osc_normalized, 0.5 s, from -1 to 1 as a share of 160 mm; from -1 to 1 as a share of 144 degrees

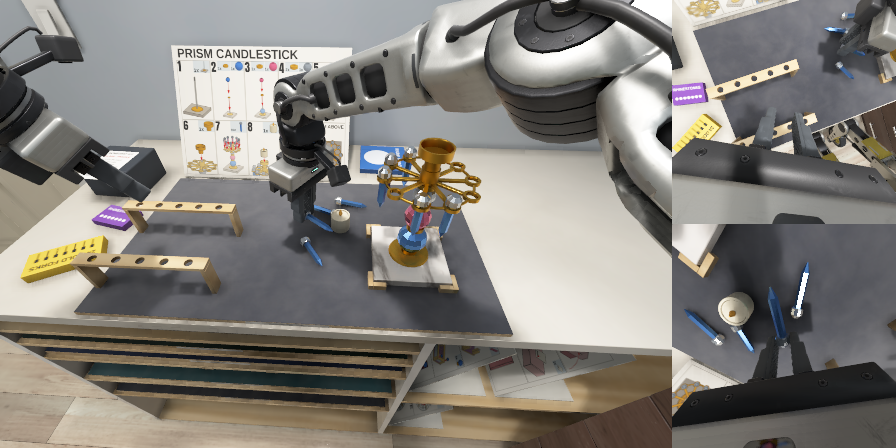R 511 89 66, 3 8 -100, -85 52 1, 18. L 407 297 191, 36 -22 -90, -52 -85 0, 24. Base. Head 3 44. Camera 122 5 412, 72 4 -69, 6 -100 0

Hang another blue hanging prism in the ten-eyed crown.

[0.187, -0.023, 0.753, 0.162, -0.026, 0.070, 0.84, 0.000, 0.000, 0.000, 0.000, 0.000, 0.000, 0.57, 0.000, 0.000, 0.000, 0.000, 0.000]
